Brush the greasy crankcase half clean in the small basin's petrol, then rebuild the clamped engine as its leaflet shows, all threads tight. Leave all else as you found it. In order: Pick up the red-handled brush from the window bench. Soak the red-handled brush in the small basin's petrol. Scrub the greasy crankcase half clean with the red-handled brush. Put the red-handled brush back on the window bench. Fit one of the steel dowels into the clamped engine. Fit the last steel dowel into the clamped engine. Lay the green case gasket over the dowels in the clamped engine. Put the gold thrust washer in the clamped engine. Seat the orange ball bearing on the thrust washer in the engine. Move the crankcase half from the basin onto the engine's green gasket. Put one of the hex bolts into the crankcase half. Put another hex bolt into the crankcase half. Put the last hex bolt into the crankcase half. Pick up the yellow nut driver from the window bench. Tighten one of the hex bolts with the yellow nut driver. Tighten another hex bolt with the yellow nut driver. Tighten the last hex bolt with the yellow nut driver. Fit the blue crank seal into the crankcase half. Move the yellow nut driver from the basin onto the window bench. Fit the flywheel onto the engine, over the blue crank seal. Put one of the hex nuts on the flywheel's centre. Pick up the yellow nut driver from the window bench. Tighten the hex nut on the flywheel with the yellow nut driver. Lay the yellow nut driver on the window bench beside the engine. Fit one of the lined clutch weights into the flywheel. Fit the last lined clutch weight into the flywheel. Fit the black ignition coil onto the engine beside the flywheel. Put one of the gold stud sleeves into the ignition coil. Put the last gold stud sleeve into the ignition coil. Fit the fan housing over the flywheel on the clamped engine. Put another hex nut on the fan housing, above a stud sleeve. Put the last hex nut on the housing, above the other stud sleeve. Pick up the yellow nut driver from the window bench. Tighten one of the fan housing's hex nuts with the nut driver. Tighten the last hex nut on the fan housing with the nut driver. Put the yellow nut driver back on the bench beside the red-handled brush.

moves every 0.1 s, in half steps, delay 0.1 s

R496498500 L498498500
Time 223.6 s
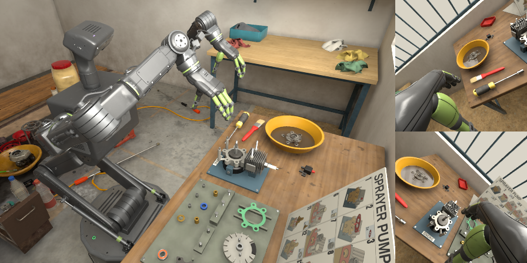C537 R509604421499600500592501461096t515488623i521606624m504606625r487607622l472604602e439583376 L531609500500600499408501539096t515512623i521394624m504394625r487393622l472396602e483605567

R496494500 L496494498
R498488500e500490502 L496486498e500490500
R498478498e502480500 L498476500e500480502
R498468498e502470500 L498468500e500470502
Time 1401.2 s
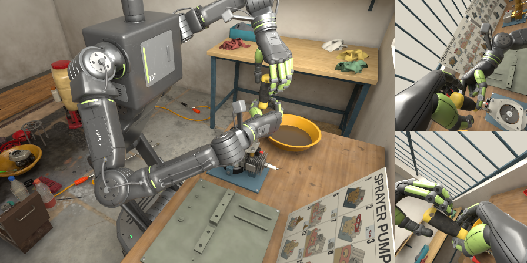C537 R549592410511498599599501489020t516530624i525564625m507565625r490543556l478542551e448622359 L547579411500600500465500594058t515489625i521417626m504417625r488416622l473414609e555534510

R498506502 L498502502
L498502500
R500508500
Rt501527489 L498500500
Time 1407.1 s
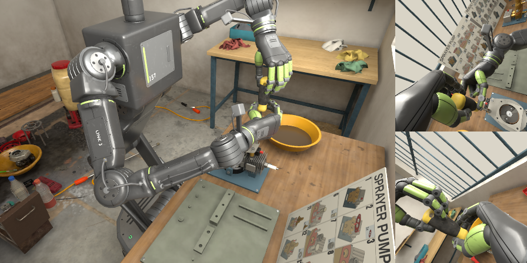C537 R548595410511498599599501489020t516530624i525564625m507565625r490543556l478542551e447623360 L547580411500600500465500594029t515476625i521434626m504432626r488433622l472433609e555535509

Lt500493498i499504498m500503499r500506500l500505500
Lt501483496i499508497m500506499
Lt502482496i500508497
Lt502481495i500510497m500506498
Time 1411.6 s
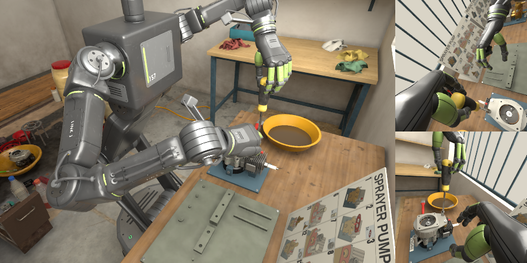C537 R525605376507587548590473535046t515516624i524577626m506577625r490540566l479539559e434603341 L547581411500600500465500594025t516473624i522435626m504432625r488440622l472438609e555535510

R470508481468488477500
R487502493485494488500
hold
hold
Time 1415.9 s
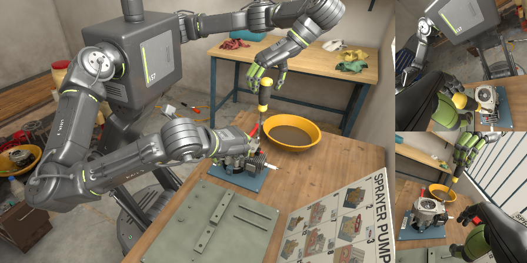C537 R520607371517593532583469547046t515516624i524577626m506577625r490540566l479539559e425600340 L547581411502600500600498502046t515484624i521423626m504422626r488422622l472420609e554550478

L498498504498404500500e521490593
L498498504500402500500
L496498502500400502500
L496498502498400502500e494460574
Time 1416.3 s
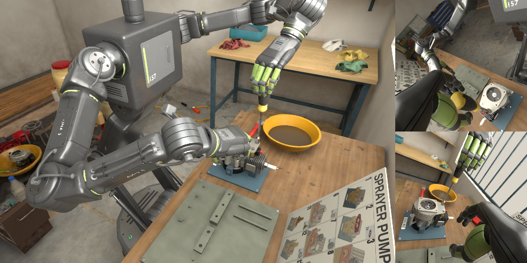C537 R520607372517593532583469547046t515516624i524577626m506577625r490540566l479539559e425601340 L547581412502600501575498566046t515484624i521423626m504422626r488422622l472420609e559548498

L498498502498404500500
L500498502498408500500e476430540
L500498502498412500500
L498498502498414500500e462422502
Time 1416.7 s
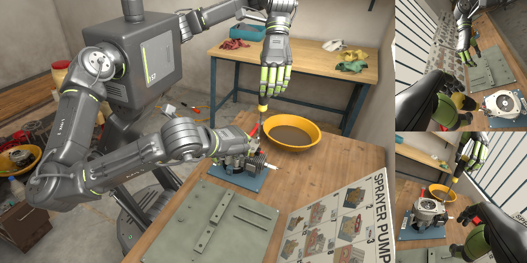C537 R520607372517593532583469547046t515516624i524577626m506577625r490540566l479539559e425600340 L547581411501600500511499599046t515484624i521423626m504422626r488422622l472420609e556537510

L498498502500414500500
L500498502500410500500
L500498500500404500500e452432443
L500498500500400500500
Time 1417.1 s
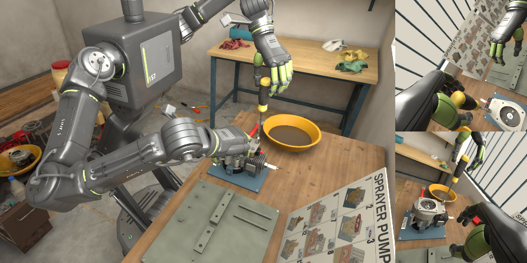C537 R520607372517593532583469547046t515516624i524577626m506577625r490540566l479539559e425601340 L547581411500600500447500585046t515484624i521423626m504422626r488422622l472420609e547520508

L500496502500400498500e444450418
L500498502500400500500
L502496502500400500500
L502498504502400500500
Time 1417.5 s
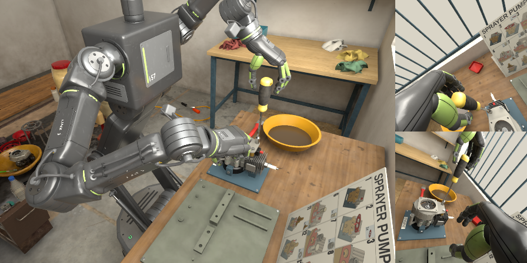C537 R520607371517593532583469547046t515516624i524577626m506577625r490540566l479539559e425601340 L547581411500600499403501526046t515484624i521423626m504422626r488422622l472420609e535509491

L500498504502400500500
L498498502502402500500e500544422
L496500502500402502500e533576431
L498502504500412502500e538584444
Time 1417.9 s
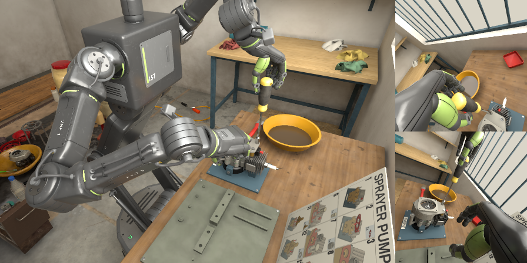C537 R520607371517593532583469547046t515516624i524577626m506577625r490540566l479539559e425600340 L548580411501600499412501452046t515484624i521423626m504422626r488422622l472420609e530513473

L499500506502428502500
L497500506502454502500
L496498504500482500500
hold
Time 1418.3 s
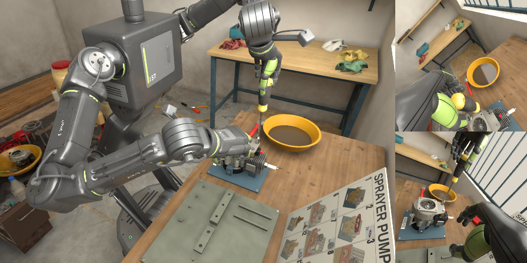C537 R521607371517593532583469547046t515516624i524577626m506577625r490540566l479539559e425601340 L548581411501600500449500414046t515484624i521423626m504422626r488422622l472420609e535524464

L498498504500500502500
L500500504
hold
hold
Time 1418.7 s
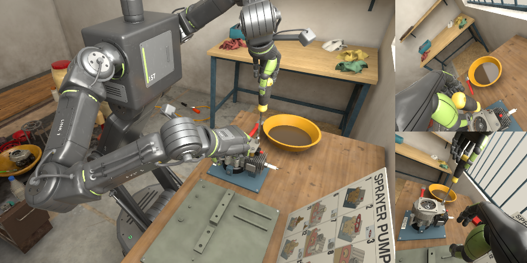C537 R520607372517593532583469547046t515516624i524577626m506577625r490540566l479539559e425601340 L548581411500600500451500413046t515484624i521423626m504422626r488422622l472420609e535525464

hold
L497498506
hold
hold
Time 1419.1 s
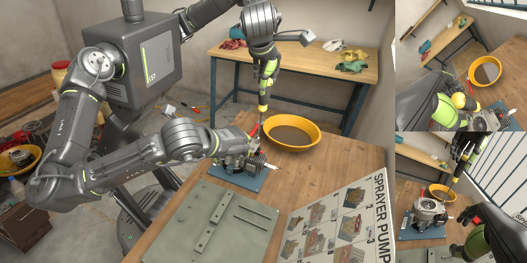C537 R520607371517593532583469547046t515516624i524577626m506577625r490540566l479539559e425601340 L548581411500600500451500413046t515484624i521423626m504422626r488422622l472420609e535525464

hold
L500500500
L500500496
L500498498
hold
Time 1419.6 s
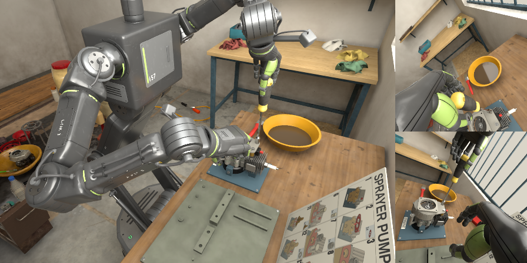C537 R520607371517593532583469547046t515516624i524577626m506577625r490540566l479539559e425601340 L548581410500600500450500413046t515484624i521423626m504422626r488422622l472420609e535525464

hold
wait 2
Lt500495500i500506500m500505500r500505500l500504500
hold
Lt500495500i500506500m500506500r500505500l500504500
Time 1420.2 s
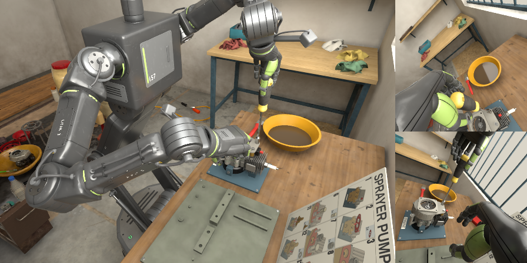C537 R520607371517593532583469547046t515516624i524577626m506577625r490540566l479539559e425601340 L548581410500600500451500413041t515481624i521426626m504425626r488425622l472423609e534525464

Lt500496500i500506500m500506500r500505500l500504500
Lt500496500i500506500m500506500r500505500l500504500
Lt500496500i500506500m500506500r500505500l500505500
Lt500501500i500506500m500503500r500505500l500505500
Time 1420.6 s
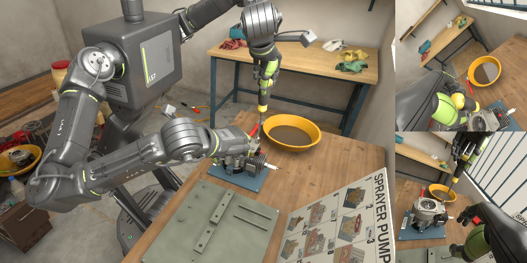C537 R520607371517593532583469547046t515516624i524577626m506577625r490540566l479539559e425601340 L548581410500600500451500413029t515477624i521433626m504432626r488431622l472428609e534525464

Lt500493499i500505499m500503499r500508500l500509500
Lt502475493i499511496m500506497
Lt504460484i499518493m500509496
L500498504500514500500t505458481i499522491m501512495
